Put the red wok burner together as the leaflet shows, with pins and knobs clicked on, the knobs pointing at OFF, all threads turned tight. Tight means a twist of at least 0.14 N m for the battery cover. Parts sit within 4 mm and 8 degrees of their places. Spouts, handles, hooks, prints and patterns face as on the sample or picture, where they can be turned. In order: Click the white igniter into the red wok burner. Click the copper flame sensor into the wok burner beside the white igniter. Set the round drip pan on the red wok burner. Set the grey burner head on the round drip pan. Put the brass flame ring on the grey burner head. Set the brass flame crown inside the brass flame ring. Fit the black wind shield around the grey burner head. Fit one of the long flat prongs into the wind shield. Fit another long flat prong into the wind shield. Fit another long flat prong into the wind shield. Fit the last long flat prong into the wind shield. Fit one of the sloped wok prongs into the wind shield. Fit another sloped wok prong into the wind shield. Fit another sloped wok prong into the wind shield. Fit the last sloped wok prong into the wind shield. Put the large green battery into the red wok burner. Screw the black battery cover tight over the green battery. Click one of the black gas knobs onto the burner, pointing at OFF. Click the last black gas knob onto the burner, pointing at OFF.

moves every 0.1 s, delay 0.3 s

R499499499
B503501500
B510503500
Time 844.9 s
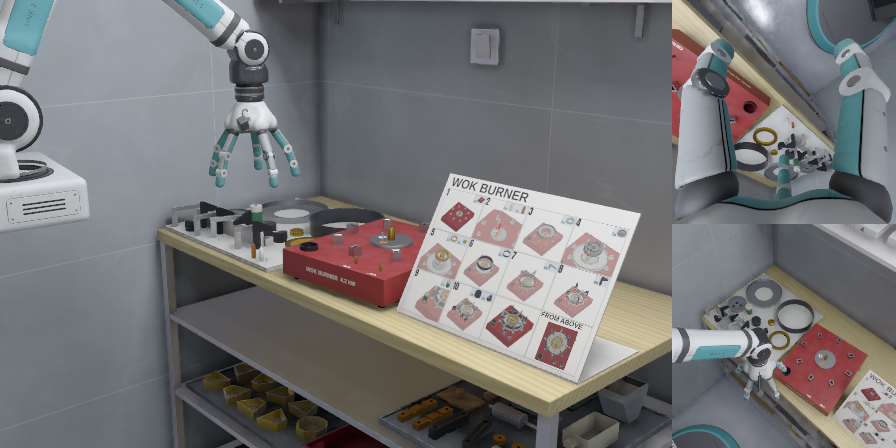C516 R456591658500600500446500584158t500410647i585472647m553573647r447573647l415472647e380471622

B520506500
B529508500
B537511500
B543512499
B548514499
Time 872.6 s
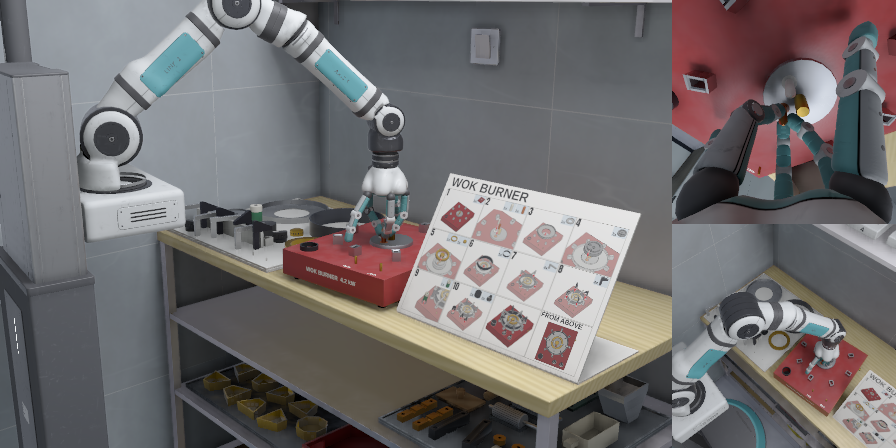C516 R526632688500600500575500434006t500489646i598468641m506509646r493509646l410471645e448507666

Rt500499500m500499500r500499500
Rm500501500r500501500
R499499500m500501500r499501500
Rt500500499i499500501m501501499
Rt500499499m501501499r499501499
Rt500495500i500499500m503504500r497504500l498499499
Ri507498495m504505500r497505500l488496493
Ri510497493m503504500l487496492
Ri507498494m502502500r500502500l487496492
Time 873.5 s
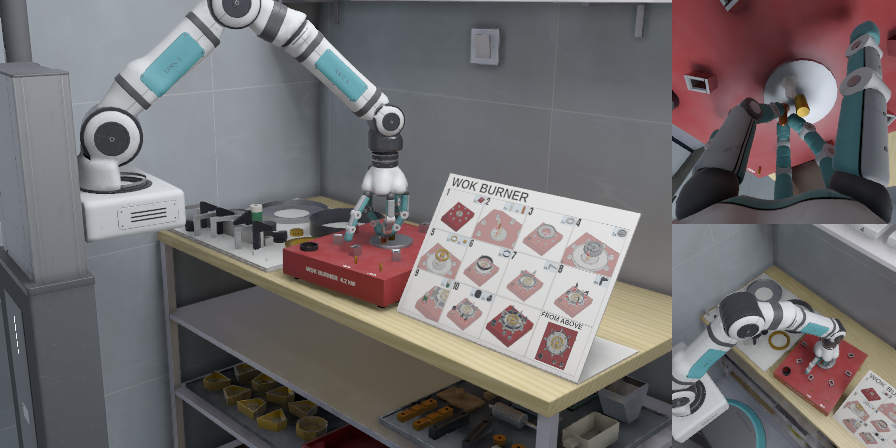C516 R526631688500600500575500434010t500487646i599468641m507510646r491510646l410471645e448507666

Ri504499496l488496492
Ri504499497l491497493
Rl492497494
Ri506498495
R499495499
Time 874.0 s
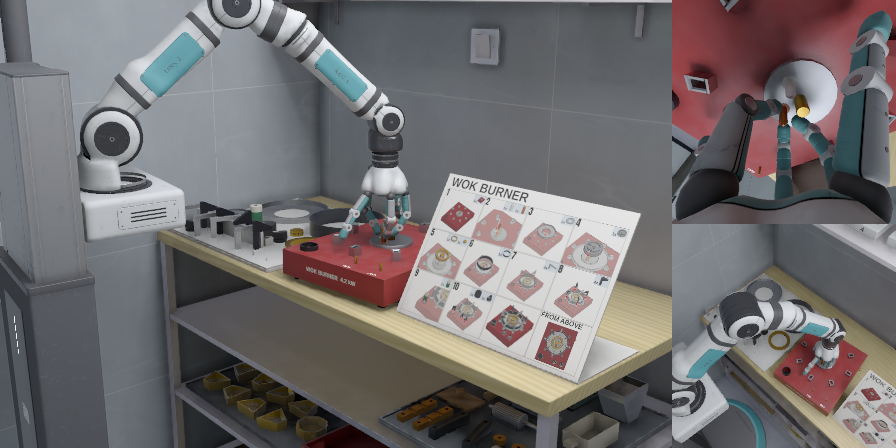C516 R526631688500600500575500434020t500482647i603466637m510514646r489515646l393466635e448507666

R499486499i504499497
R499480499i504499497l499500499
R500479499i504499496
R500485500i503499497
R500493500i503499497l498499498
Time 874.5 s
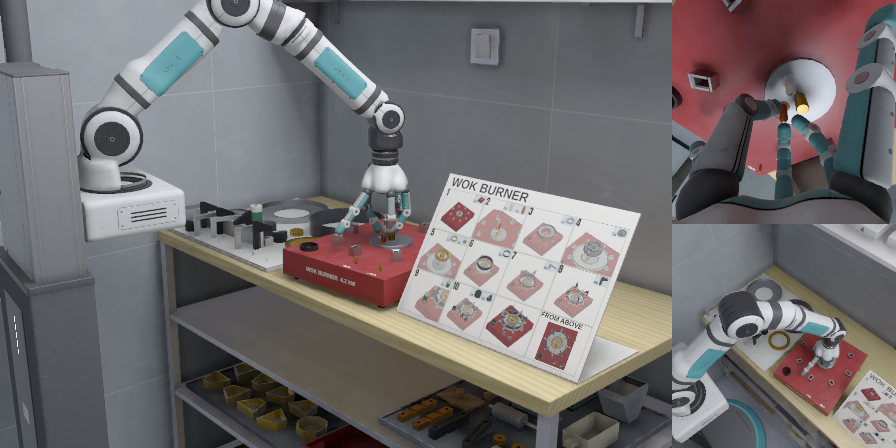C516 R526628688500600500575500434020t500482647i609465633m510514646r489515646l389464631e446505666

hold
R499499499
Rl499500499
Rt500496502i501499499m502503502r498503502l501501501
Rt500479506i495502504m512517506r488516506l507503506
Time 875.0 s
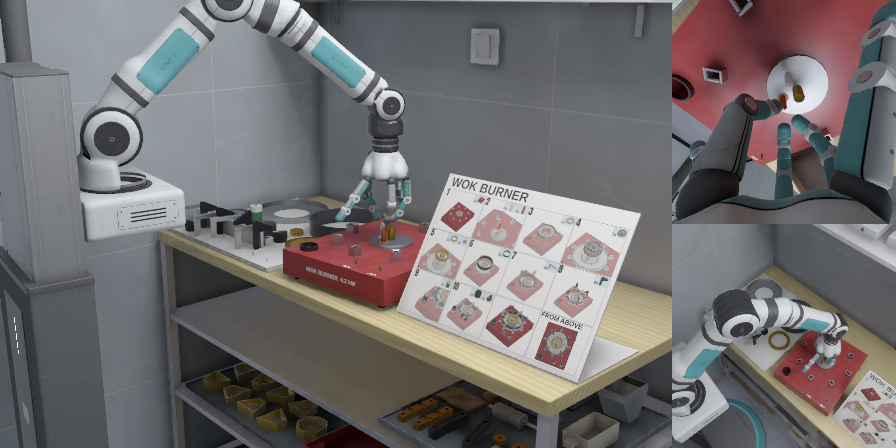C516 R526623688500600500575500434020t500482647i611464631m510514646r489515646l387463629e445503665

Rt500453507i485505511m527538507r473537507l516505512
Rt500440500i477507514m537550500r463550500l522507513
Rt500448494i479507512m532544495r468544495l518506510
hold
Ri494502503l504501501
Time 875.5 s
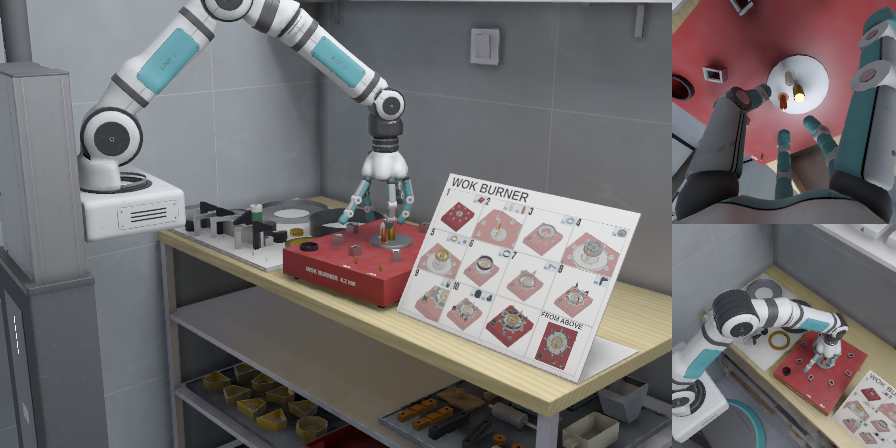C516 R526623688500600500575500434098t500440654i599468640m533546654r467545654l403469642e445503665

hold
hold
hold
R497494504
R494489511
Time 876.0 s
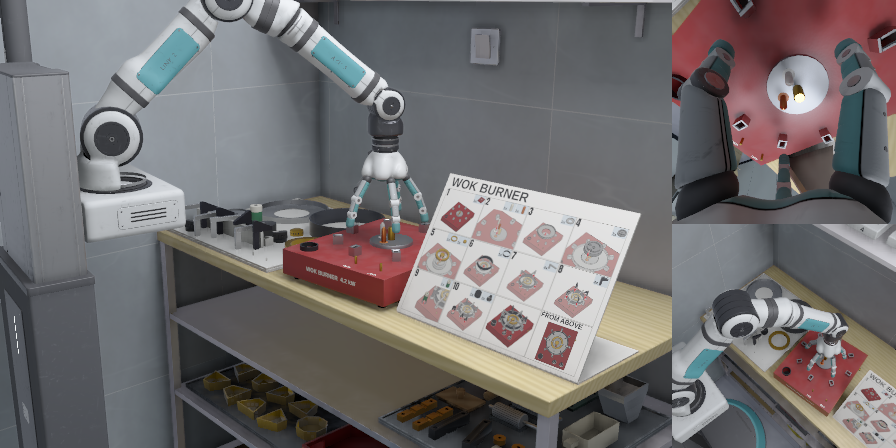C516 R526623688500600500575500434158t500410647i586472647m553572647r448572647l415472647e445503665

R488489523
R483492535
R478494546
R475496553500499500500
R473498556
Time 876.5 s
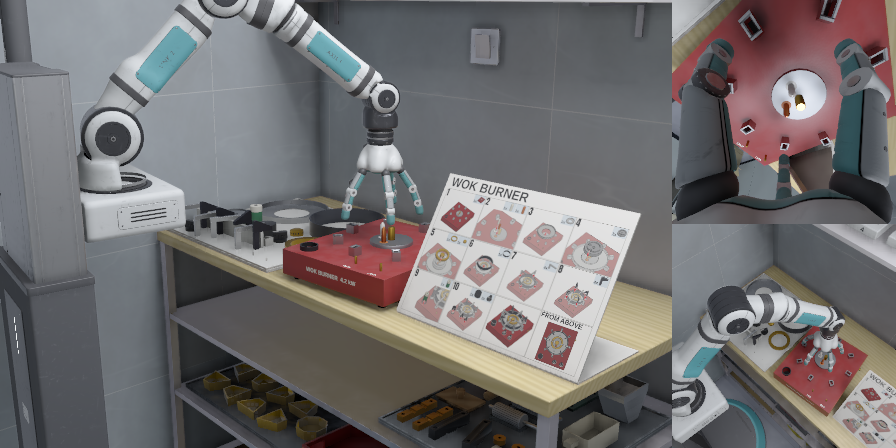C516 R522619697500600500575500434158t500410647i586472647m553573647r447572647l415472647e441501669

R473499557
R473500557
R473500557500499500500
R473499556
R473499556
